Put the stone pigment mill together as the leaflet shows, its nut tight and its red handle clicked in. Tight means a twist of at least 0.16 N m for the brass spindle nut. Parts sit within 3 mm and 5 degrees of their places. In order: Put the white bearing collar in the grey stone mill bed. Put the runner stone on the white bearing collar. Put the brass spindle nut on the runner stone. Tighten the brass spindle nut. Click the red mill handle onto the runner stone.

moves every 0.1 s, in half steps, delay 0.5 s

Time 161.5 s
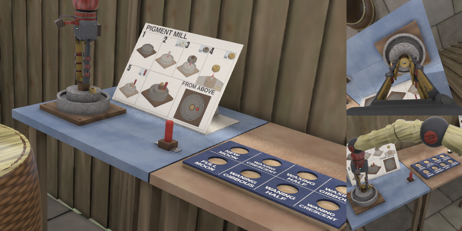C519 R431607635500600500475500597027e415496538

R499494496502546501500
R499494496500538500500
R499494496499532502500
R501494496499526502500
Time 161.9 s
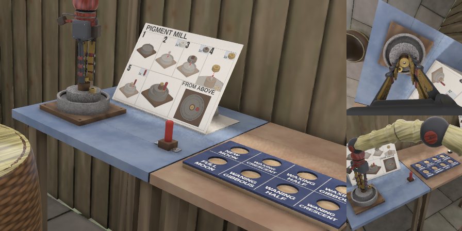C519 R431607635500600500534500594027e415496538

R501494496500522500500
R501494496500514500500
hold
hold
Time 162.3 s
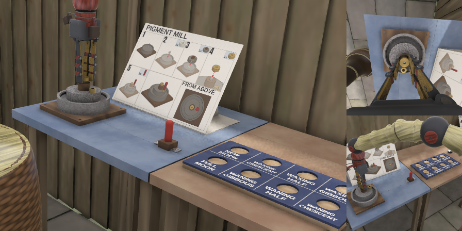C519 R431607635500600500561500579027e415496538

Re501528504
hold
R501494496499502502517
hold
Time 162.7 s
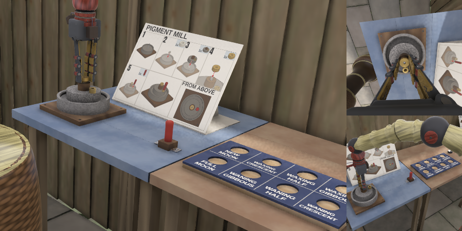C519 R431607635500600500570500572027e415496538

hold
R501494496500502500500
hold
hold
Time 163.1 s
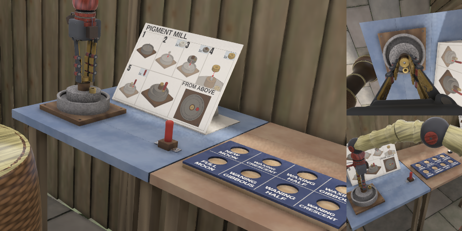C519 R431607635500600500570500572027e415497538

hold
hold
hold
hold
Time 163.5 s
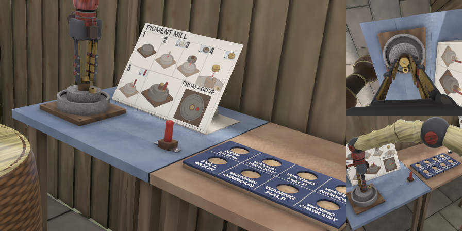C519 R431607635500600500570500571042e415497538

R499482496
R502468494502502501500
R515450484503508503500
R530444467507518506500
R555448449510524509500
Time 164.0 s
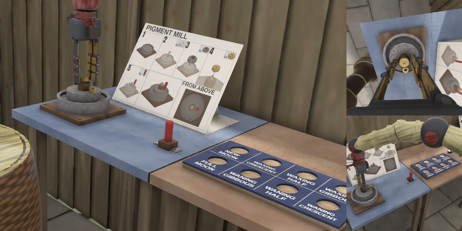C519 R431607635500600500570500571045e415497538

R570462433513528512500
R580474426514532510500
R583482424514532508500
R580492426514532508500
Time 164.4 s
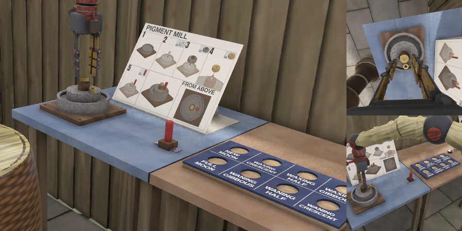C519 R434599632498600503575500567045e417489533

R581498424514530508500
R583502424515530506500
R583506424515532505500
R583512424515532505500
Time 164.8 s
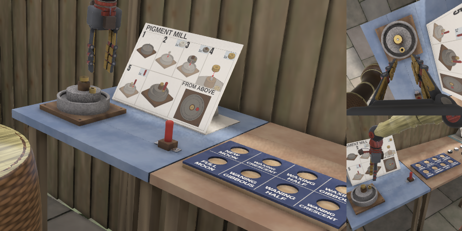C519 R449593618493599514587500549045e425475519

R581514424515532505500
R583516424516532503500
R583518424516532501500
R580520426517530499500
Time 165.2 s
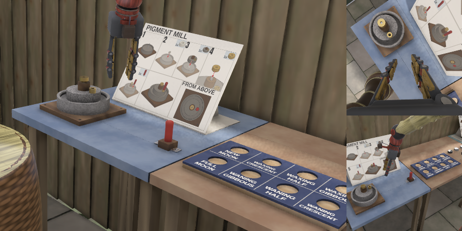C519 R466595603492596527596500528045e432468506

R580522428517530499500
R572526434515528498500
R560526445511524497500
R540522462507518498500
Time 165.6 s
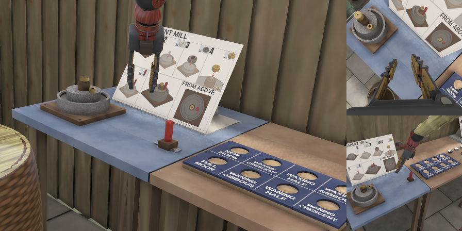C519 R483598588497592539600500505045e438466495

R521516477505512497500
R507508490502506499500
hold
hold
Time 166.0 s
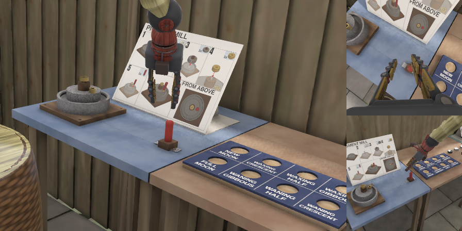C519 R498604574507587549599500486045e442469486

R499498498
hold
hold
R498496499
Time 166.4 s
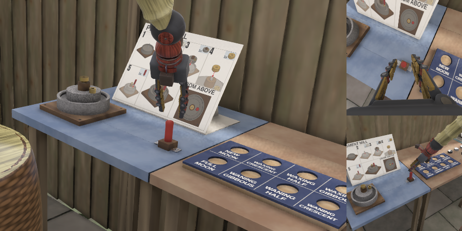C519 R501607572510586551598500480045e443471484

R498496501
hold
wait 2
R496510499
R494524498
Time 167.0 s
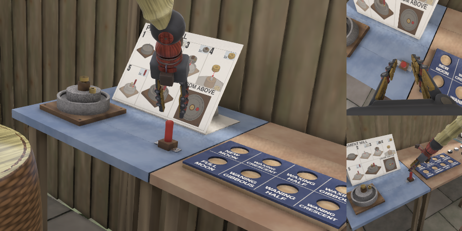C519 R501607572510586550598500480045e443471484

R494536498
R498536499
R499532498
R499526498
R499516498
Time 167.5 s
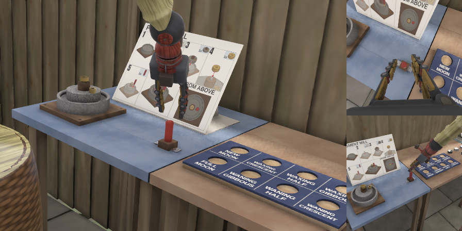C519 R501609572510586550598500480045e443473485

R499510498
hold
hold
R499496498500500500460
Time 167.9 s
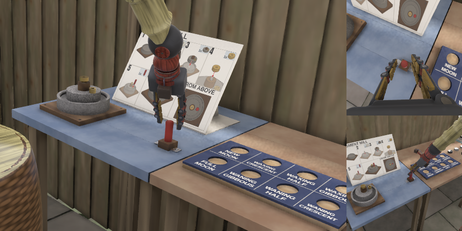C519 R500617572510586550598500480045e445478487

R499496498500500500460
R499498498500500500460
hold
hold
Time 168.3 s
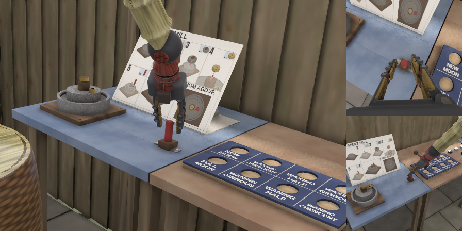C519 R500618572510586550598500480045e445480487

R499496498500500500460
R499496498500500500464
hold
hold
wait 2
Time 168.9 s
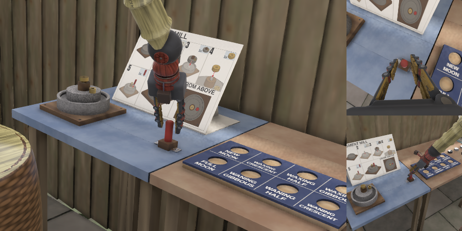C519 R500618572510586550598500480032e445480487

hold
hold
hold
R499486498
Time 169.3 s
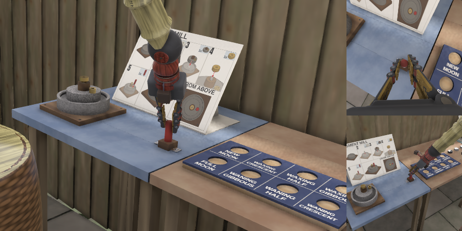C519 R500618572510586550598500480022e445480487

R498474499
R493454504500498500500
R484440512500494500500
R462436530500488500500
R439442551500484500500
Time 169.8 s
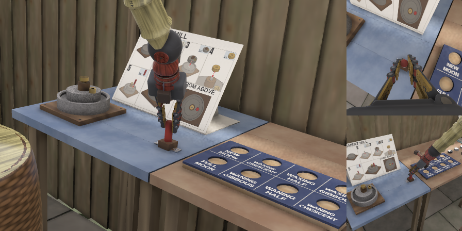C519 R500618572510586550598500480022e445479487

R424450565500482500500
R418458572502482501500
R416464573501480502500
R416468573501480502500
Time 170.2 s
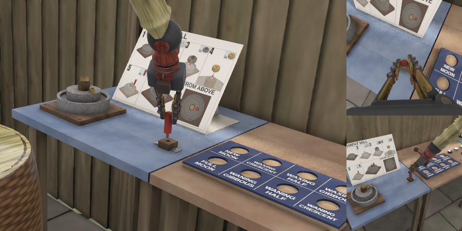C519 R498609574509586551599500483022e442472486

R415470575502480501500
R415474575502480501500
R415476575502482501500
R414480573502482501500
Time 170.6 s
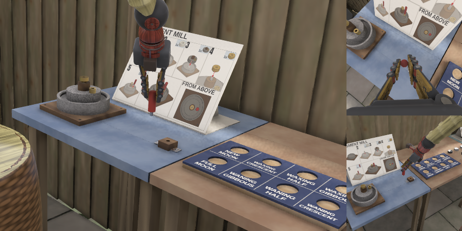C519 R483600588503586551600499495022e435467492

R413486575502480501500
R416488573502480501500
R424498567501482502500
R433506557501486502500
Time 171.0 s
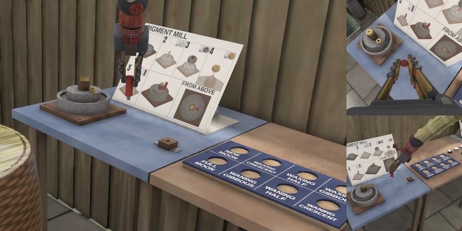C519 R465595604496586551600500509022e430466499

R455512539502490501500
R475510522502494501500
R490504505502496501500
hold
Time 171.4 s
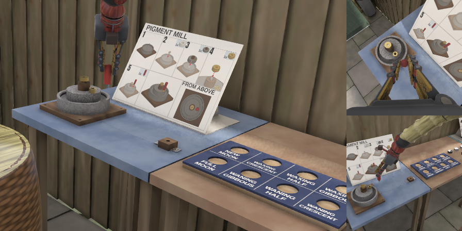C519 R448593620489586550597499523022e425469508

hold
hold
hold
hold
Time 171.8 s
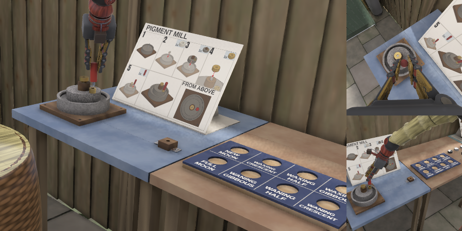C519 R439596628485586549596500529022e423473513

hold
R503494497
hold
hold
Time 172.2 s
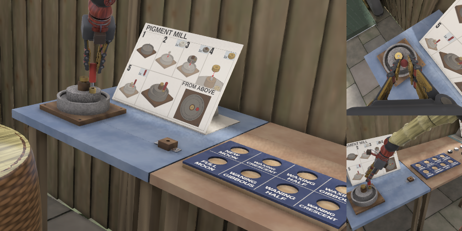C519 R439596628485586549596500530022e423473513

hold
R501498496
R501500496
R499502496
R499504496
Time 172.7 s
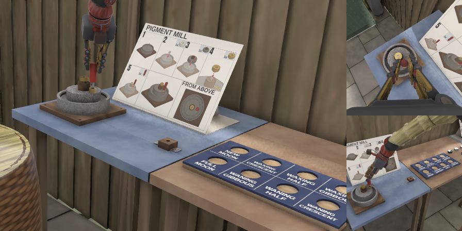C519 R439596628485586549596500530022e423473513

R499506496
R501506496
R501506496
R501506496
R501508496
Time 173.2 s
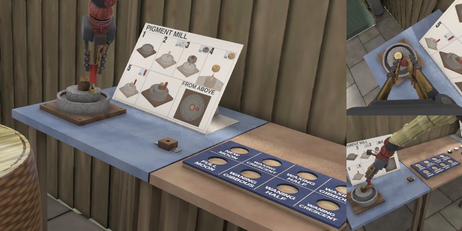C519 R439597628485586549596500530022e423473513

R501508498
R501508498
R501508498
R501508496
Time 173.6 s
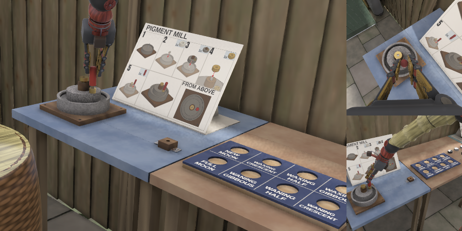C519 R439599627485586549595500530022e424474514

R501512496
R499516496
R499520496
R499524496
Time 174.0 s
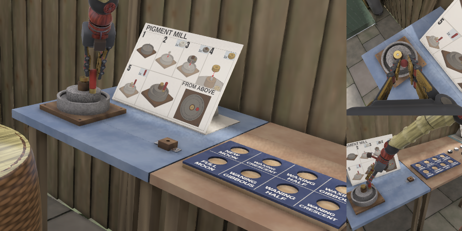C519 R439601628485586549596500530022e424475515

R499528496
R501498498
R499498498
hold
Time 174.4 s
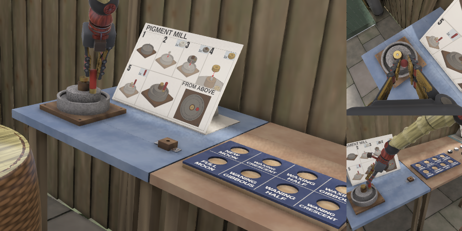C519 R439601628485585550596500530022e424476515

hold
hold
R499498496
R499496496
